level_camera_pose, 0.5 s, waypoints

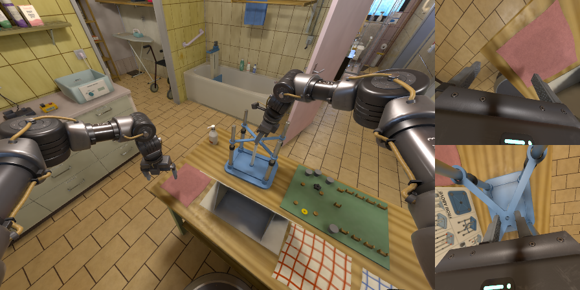R 190 507 554, -21 97 12, 49 0 87, 31. L -251 621 419, 0 100 0, 100 0 5, 110. Base. Camera 728, 0 71 71, 100 0 0
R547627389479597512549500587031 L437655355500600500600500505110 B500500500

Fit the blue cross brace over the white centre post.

R547634389479597512549500587021
